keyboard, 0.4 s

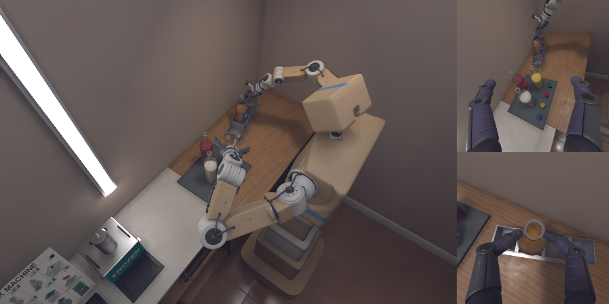R 87 1154 1293, -63 76 17, 25 -1 97, 35, tips 0 -26 146, 0 25 147. L 14 910 737, 4 53 84, 96 23 -19, 126, tips 0 75 146, 0 -74 147. Base. Camera 1397, 0 80 61, 100 0 0

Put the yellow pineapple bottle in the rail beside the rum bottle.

R> r1 w1 thumb 0 -5 0 index 0 4 0
